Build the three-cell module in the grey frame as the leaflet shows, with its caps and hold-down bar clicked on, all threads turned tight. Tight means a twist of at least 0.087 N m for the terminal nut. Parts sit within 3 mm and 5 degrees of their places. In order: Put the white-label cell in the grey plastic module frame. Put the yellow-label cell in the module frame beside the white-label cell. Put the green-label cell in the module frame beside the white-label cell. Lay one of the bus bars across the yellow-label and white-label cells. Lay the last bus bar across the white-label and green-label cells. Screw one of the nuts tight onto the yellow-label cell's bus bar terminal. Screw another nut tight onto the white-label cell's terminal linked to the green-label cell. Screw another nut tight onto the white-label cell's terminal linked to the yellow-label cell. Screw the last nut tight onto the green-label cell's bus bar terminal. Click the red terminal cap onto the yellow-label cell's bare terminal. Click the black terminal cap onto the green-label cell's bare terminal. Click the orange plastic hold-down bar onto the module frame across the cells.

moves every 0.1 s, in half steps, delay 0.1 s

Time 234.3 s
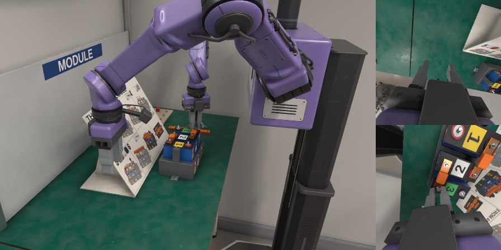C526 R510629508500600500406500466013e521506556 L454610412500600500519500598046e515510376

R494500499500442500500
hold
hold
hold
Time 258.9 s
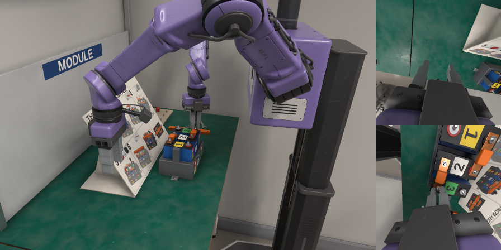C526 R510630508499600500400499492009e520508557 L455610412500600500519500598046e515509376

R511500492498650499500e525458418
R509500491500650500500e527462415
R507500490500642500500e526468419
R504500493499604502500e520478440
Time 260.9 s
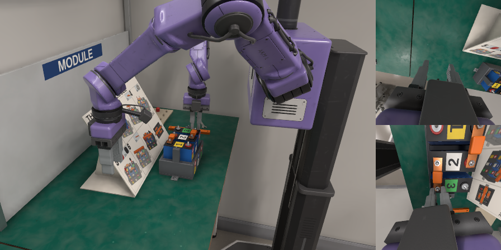C526 R510630508500600500400500497013e520508558 L454610412500600500519500598046e515510376

R492500498500396500500
hold
hold
hold
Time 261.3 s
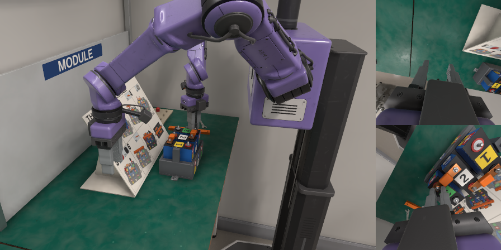C526 R509630508500600500422500438013e519514565 L454610412500600500519500598046e515510376

R501500498500498500500
hold
hold
hold
R502500501500526500495
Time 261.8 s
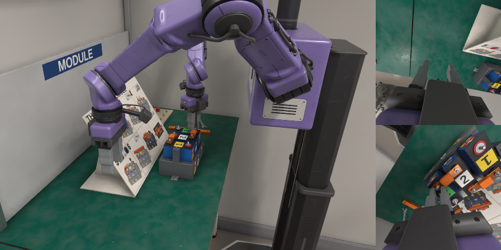C526 R508630508500600500424500436013e519514565 L454610412500600500519500598046e515510376

R505500503500556500500
R508500502500594500500e508470468
R510500503500622500500e510462455
R512500502500640500497e513456446
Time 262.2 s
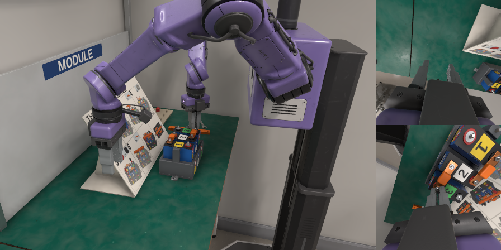C526 R509630508500600500407500464009e519512562 L454610412500600500519500598046e515510376

R513500500499648502500e516452434
R513500496499650502500
R511500492500650500500
R509500491498650499500
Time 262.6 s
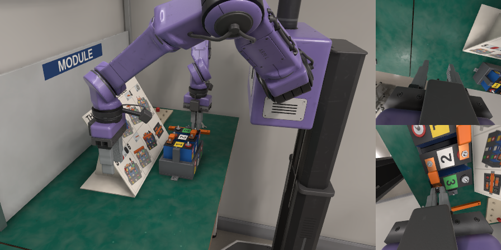C526 R511630508499600500410499543009e522504552 L455610412500600500519500598046e515509376

R507500490498644499500
R504500493499604502500
R500500496499558502500
hold
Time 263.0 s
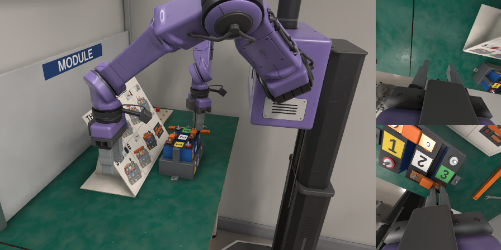C526 R513630507500600501461499592009e526498538 L455610412500600500519500598046e515509376

hold
R497500501500502500500
Re498502508
hold
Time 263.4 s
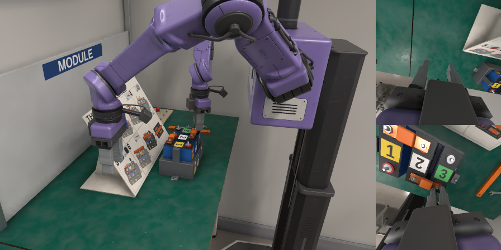C526 R513630506500600500466500594009e527498536 L455610412500600500519500598046e515509376

hold
hold
hold
R496500503500472500504
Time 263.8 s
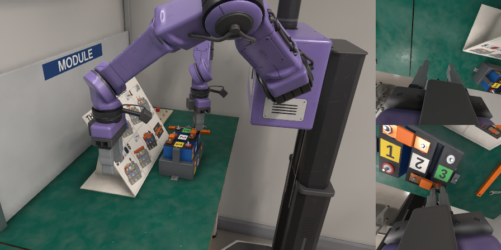C526 R513630506500600500467500594009e526498537 L455610412500600500519500598046e515509376

R495500504500442500500
R494500508500404500500
R493500510500376500500e476530576
R491500509500360500500e475540586
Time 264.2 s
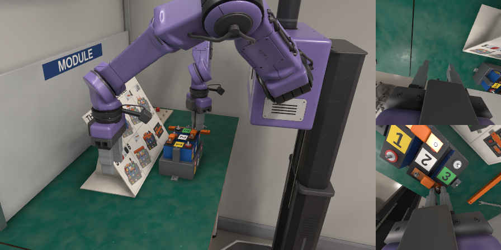C526 R512630507500600500437500578013e525500542 L454610412500600500519500598046e515510376

R489498508502352501500e477546587
R487500504502352501500e480548577
R486500502502350501500e482548569
R488500498500350500500e485548560
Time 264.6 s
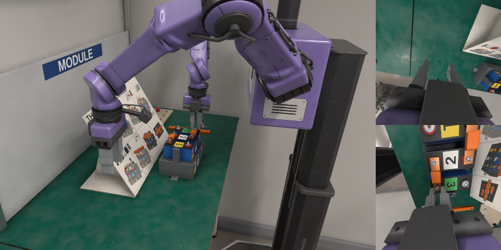C526 R510630508500600500400500508013e521506556 L454610412500600500519500598046e515510376

R488500496500358500500e487546552
R492500498500396500500e491532534
Re495518518
R498500499
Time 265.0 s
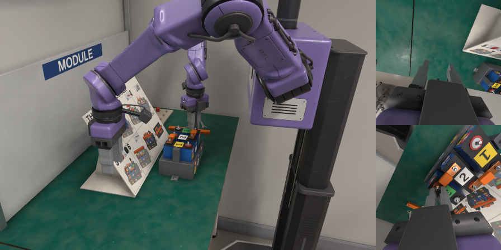C526 R509630508500600500420500440013e519514564 L454610412500600500519500598046e515509376

hold
hold
hold
R502500501500526500495
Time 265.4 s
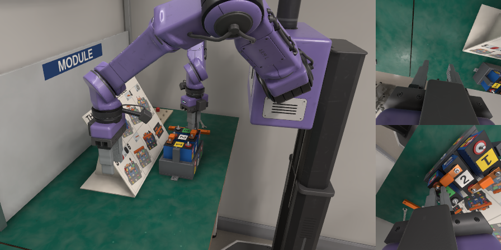C526 R508630508500600500423500436013e518515565 L454610412500600500519500598046e515509376

R505500503500556500500
R508500502500594500500e509470471
R511500501500622500500e511464458
R513500500500640500497e514458447
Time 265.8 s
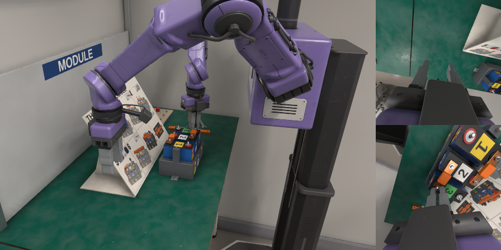C526 R509630508500600500407500464009e519512563 L455610412500600500519500598046e515509376

R514500498500648500500e515454436
R513500496500650500500e518454426
R512500495500650500500e522454419
R509500491497650501500e527458415
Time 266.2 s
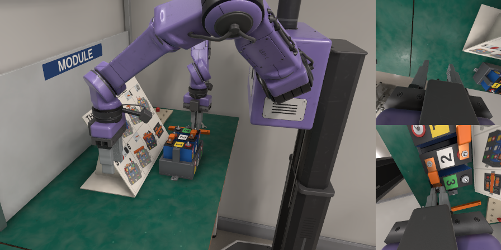C526 R511630508500600501410499543009e521505553 L455610412500600500519500598046e515509376

R507500490497642501500e527464417
R504500493499604502500e520478440
R500500496e510488467
R498500499500524500500e504496488
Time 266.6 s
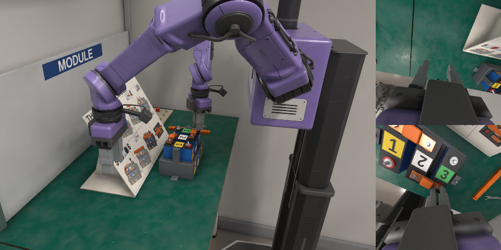C526 R513630507499600500461499592009e526499540 L455610412500600500519500598046e515509376

hold
hold
hold
R496500503500472500504
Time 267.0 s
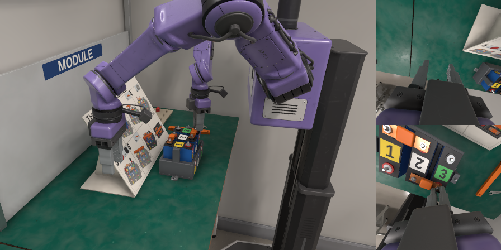C526 R513630506500600500467500594009e526498538 L455610412500600500519500598046e515509376

R495500504500442500500
R494500508500402500500
R493500510500376500500e478532577
R491500509500360500500e475540586
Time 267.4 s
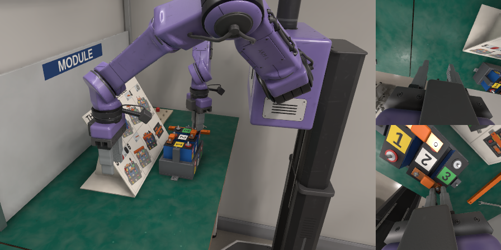C526 R512630507500600500437500578013e525500542 L454610412500600500519500598046e515509376

R487500507502354501500e478546585
R487500504502352501500e480548577
R486500502502350501500e484550570
R488500498500350500500e485548560
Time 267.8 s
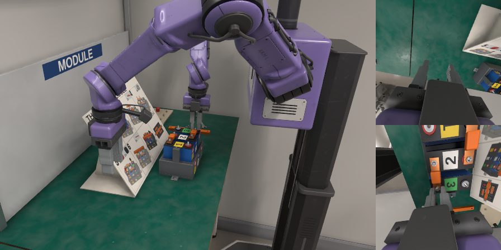C526 R510630508500600500400500508013e521507556 L454610412500600500519500598046e515510376

R488500496500358500500e487546550
R492500498500396500500e492532532
Re495518518
hold
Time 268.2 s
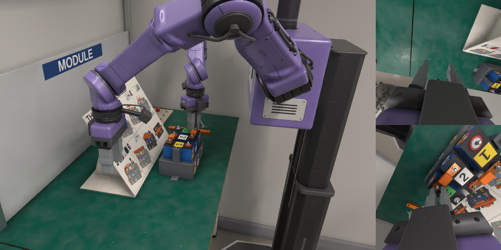C526 R509630508500600500420500440013e519514565 L454610412500600500519500598046e515509376

hold
R501500498500498500500
hold
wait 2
R502498501500526500487
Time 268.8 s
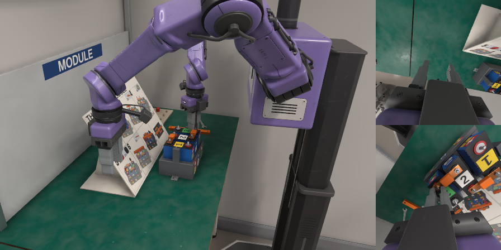C526 R509630508500600500423500436013e518515566 L454610412500600500519500598046e515509376

R504498502500556500500
R507500504500596500500e509470471
R510500503500622500500e512462459
R512500502500640500500e513458448
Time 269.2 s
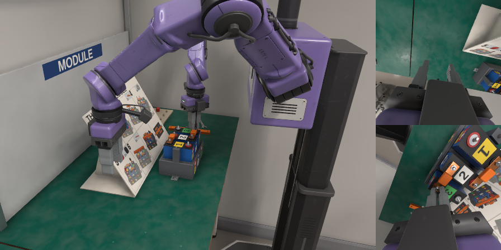C526 R509630508500600500410500456009e519512563 L454610412500600500519500598046e515509376

R512500499500646500500e515454436
R513500496500650500500e517454428
R512500495500650500500e521454421
R509500491499650502500e524458415
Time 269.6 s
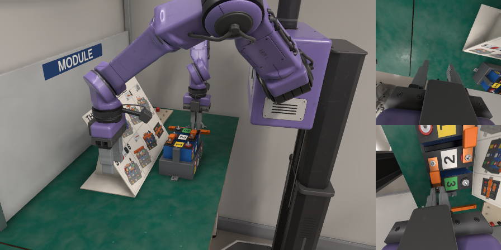C526 R511630508500600500406500533009e521505554 L455610412500600500519500598046e515509376

R507500490499642502500e526464416
R504500493499604502500e521476439
R500500496498560499500e513486466
hold
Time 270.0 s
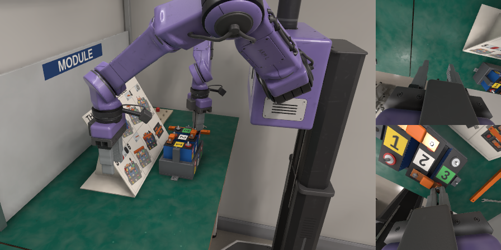C526 R513630507499600501456499590009e525499541 L455610412500600500519500598046e515509376

hold
hold
hold
R496500503502472501510e494504515
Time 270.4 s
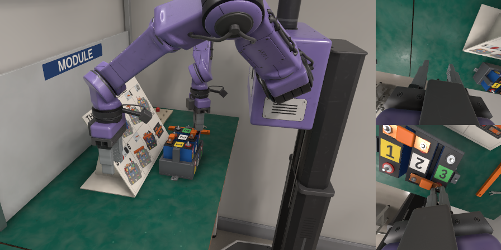C526 R513630506500600500466500594009e526499539 L455610412500600500519500598046e515510376

R495500504502442501504
R494500508502404501500
R495500506500376500500e476534576
R492500507500360500500e476542589
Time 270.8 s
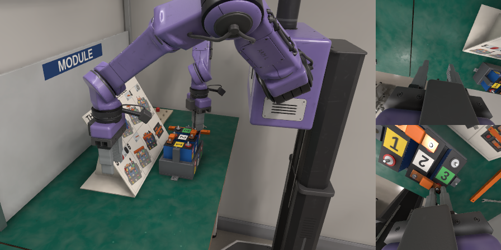C526 R512630507500600500444500583013e524500543 L454610412500600500519500598046e515509376

R490500506500352500500e477548587
R487500507500350500500e482548578
R487500504502350501500e484548569
R488500498502350501500e486548558
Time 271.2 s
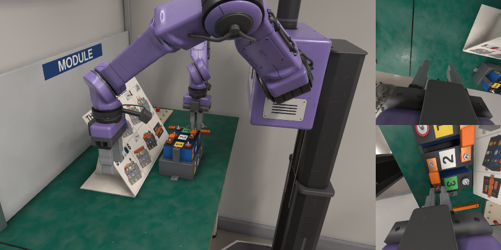C526 R511630508500600500402500518013e521507557 L454610412500600500519500598046e515509376

R488500496502358501500e488546548
R491500495500396500500
R494500499500442500500
hold
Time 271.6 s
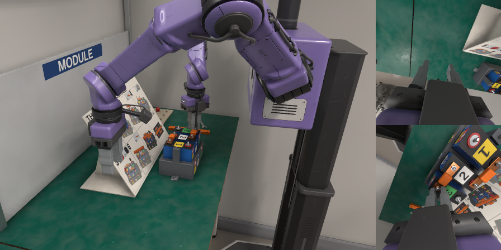C526 R509630508500600500417500444013e519515565 L454610412500600500519500598046e515510376

hold
hold
hold
R502500501500526500487
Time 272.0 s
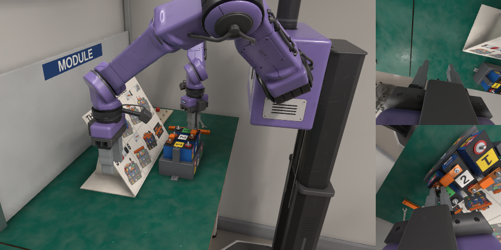C526 R508630508500600500423500436013e518516566 L454610412500600500519500598046e515510376

R505500503500556500500
R510500503500594500500e507470470
R512500502500622500500e510462460
R513500500500640500500e513456450
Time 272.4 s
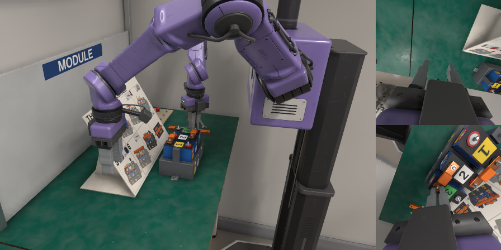C526 R509630508499600500410500456009e519513563 L454610412500600500519500598046e515510376

R513500498498648499500e515454438
R512498495497650501500e518452431
R511498492497650501500e520454423
R509498491500650500500e523458417
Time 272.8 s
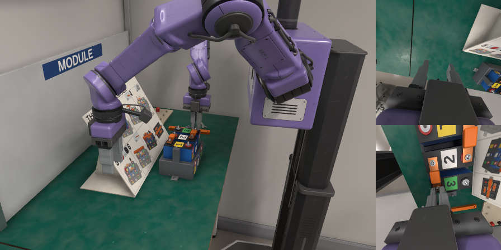C526 R511630508500600500406500534009e521506554 L455610412500600500519500598046e515509376

R507498490500642500500e525464418
R504498493500604500500
R500498496499560502500
hold
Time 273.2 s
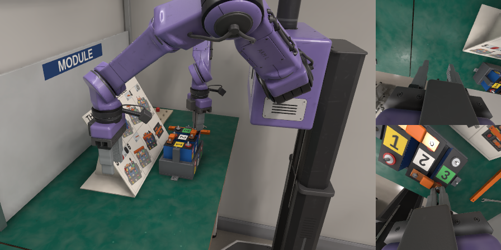C526 R513630507500600501456499590009e525500542 L455610412500600500519500598046e515509376

hold
hold
hold
R496498503500472500510
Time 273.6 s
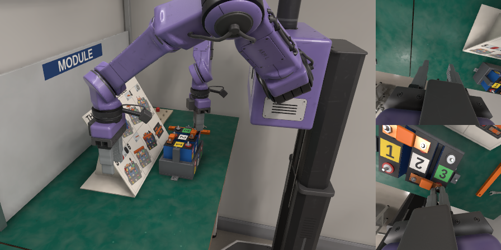C526 R513630506500600500466500594009e525499540 L455610412500600500519500598046e515509376

R495498506500442500504
R495498504500404500500
R494500508502376501500e479534575
R492500507502360501500
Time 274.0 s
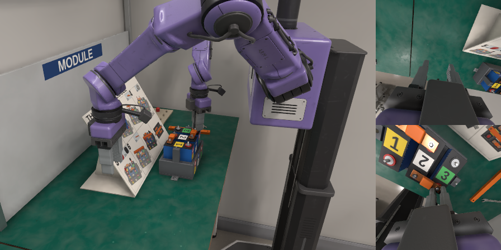C526 R512630507500600500444500583013e524501544 L454610412500600500519500598046e515509376

R489500508500352500500
R486500506500350500500e483548577
R487500502500350500500e484550569
R488500498502350501500e486550558
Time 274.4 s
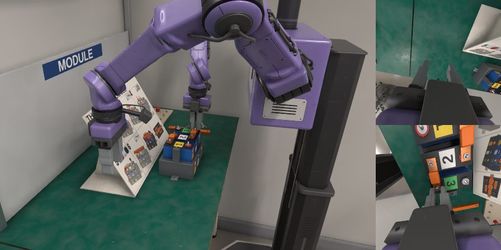C526 R511630508500600500402500518013e521508557 L454610412500600500519500598046e515510376

R488500496502358501500e488546548
R490500497502396501500e492532532
R495500497500442500500e496518516
R498500499
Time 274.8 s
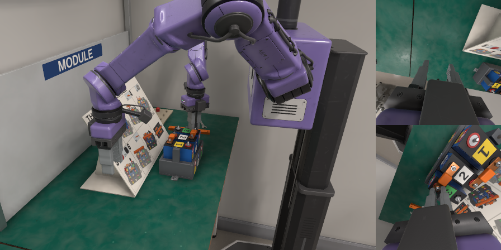C526 R509630508499600500417500444013e518515566 L454610412500600500519500598046e515510376

hold
hold
hold
R502500501500518500487
R504500502500538500500
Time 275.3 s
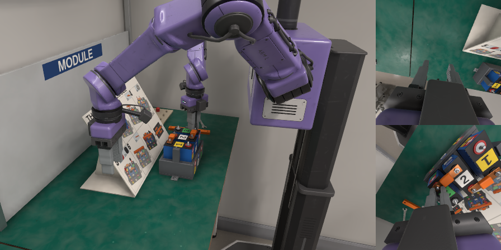C526 R508630508499600500423500436013e518516566 L454610412500600500519500598046e515510376

R507500504500564500500
R508500502500584500500e506474476
R510500503500598500500e507472470
R511500501500604500500e507470465
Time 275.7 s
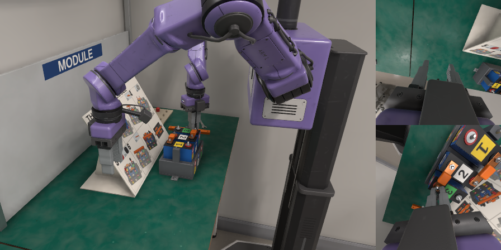C526 R509630508499600500408500460009e519513564 L454610412500600500519500598046e515510376

R509500500499604502500e510466460
R510500498499604502500
R509500496500606500500
R509500496498602499500
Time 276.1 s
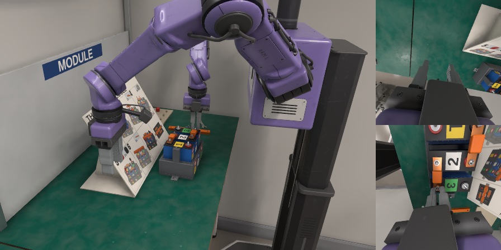C526 R511630508499600500401499516009e520508558 L455610412500600500519500598046e515510376

R506500497498584499500e511474458
R504500497500564500500
R502500496500548500500
R501500498500540500500e506490480
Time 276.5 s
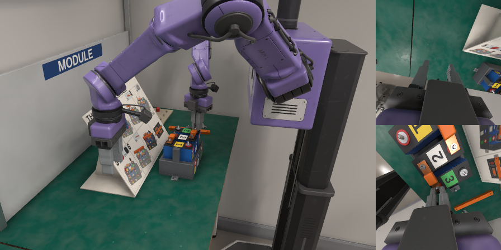C526 R512630508500600500420500561009e522503550 L455610412500600500519500598046e515509376

R499500502500492500500
hold
hold
hold
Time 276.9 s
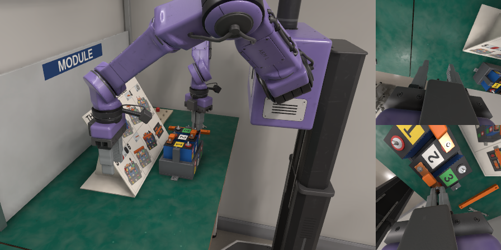C526 R512630508500600500424500565009e522503550 L455610412500600500519500598046e515509376

hold
R500500500500500500510
R500498500500500500505
R500490500
